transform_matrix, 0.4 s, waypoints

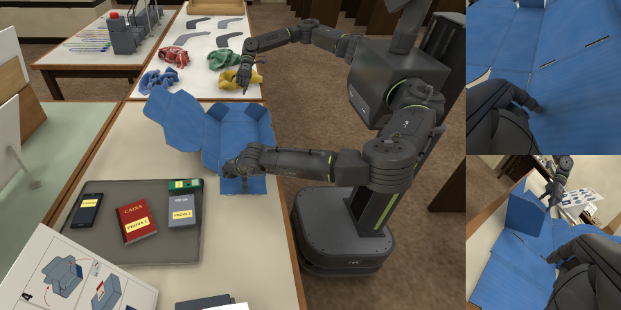R 509 -280 68, 11 25 -96, 17 95 26, 60, tips 13 -10 103, 13 89 104, 5 37 62, -8 33 56, -18 33 50. L 564 237 13, 1 -1 -100, -52 85 -2, 55, tips 12 8 104, 12 -82 105, 5 -37 55, -8 -35 49, -18 -35 44. Base. Camera 596 844 642, -2 -76 -65, -100 2 1
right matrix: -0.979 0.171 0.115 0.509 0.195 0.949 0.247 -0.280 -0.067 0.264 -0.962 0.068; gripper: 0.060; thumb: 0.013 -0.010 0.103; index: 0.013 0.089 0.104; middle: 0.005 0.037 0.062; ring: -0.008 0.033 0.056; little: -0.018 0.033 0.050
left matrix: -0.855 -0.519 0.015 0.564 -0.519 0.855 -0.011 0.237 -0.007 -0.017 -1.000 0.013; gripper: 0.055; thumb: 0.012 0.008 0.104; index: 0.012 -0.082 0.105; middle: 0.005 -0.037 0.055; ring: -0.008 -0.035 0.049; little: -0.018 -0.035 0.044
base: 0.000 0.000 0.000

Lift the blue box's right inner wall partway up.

right matrix: -0.979 0.171 0.113 0.510 0.195 0.950 0.245 -0.275 -0.065 0.262 -0.963 0.037; gripper: 0.036; thumb: 0.013 0.009 0.091; index: 0.013 0.074 0.096; middle: 0.005 0.037 0.063; ring: -0.009 0.033 0.056
left matrix: -0.856 -0.517 0.013 0.564 -0.517 0.855 -0.026 0.240 0.002 -0.029 -1.000 0.063; gripper: 0.015; thumb: 0.013 -0.020 0.105; index: 0.013 -0.058 0.106; middle: 0.005 -0.038 0.054; ring: -0.009 -0.036 0.048; little: -0.018 -0.035 0.043
